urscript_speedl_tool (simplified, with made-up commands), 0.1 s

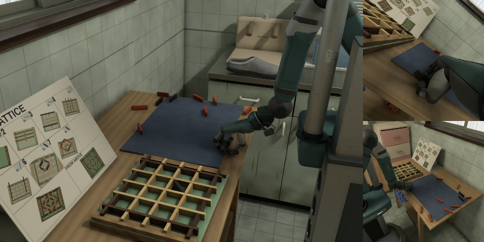R 153 658 1065, -25 97 -8, -93 -21 30, 0, tips 18 34 105, 19 55 107, 6 44 67. Base. Camera 662, 1 45 89, 100 -1 0

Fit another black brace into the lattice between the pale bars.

speedl(in_tool([0.000, 0.000, 0.000, 0.00, 0.00, 0.00]), a=5)
rq_move(255)
set_thumb([0.000, 0.019, -0.007])
set_index([0.000, -0.014, -0.009])
set_middle([0.000, 0.000, 0.000])
set_base([0.000, 0.000, 0.00])
